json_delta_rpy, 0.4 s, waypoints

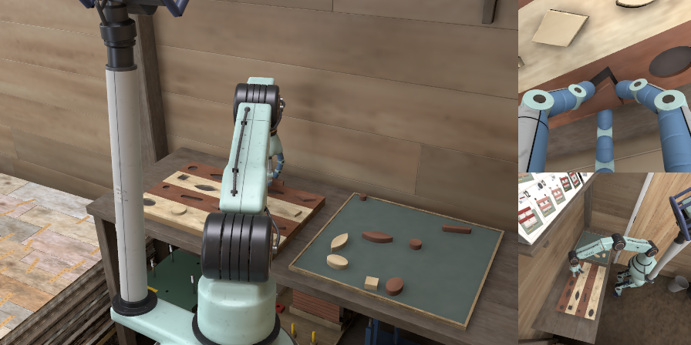R 589 307 74, 0 0 -100, 80 60 0, 26, tips 0 -20 147, 19 11 147, -18 11 147. Base. Camera -691 -475 904, 74 47 -48, 52 -85 -3

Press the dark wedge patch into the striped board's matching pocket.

{"arm": {"position": {"x": -0.4, "y": -0.3, "z": -21.3}, "rotation": {"roll": 0.0, "pitch": 0.0, "yaw": -0.5}, "grip": 0.08, "thumb": {"thumb_x": 0.0, "thumb_y": 3.6, "thumb_z": -1.4}, "index": {"index_x": -3.8, "index_y": -2.1, "index_z": -1.5}, "middle": {"middle_x": 4.5, "middle_y": -3.0, "middle_z": -1.5}}}
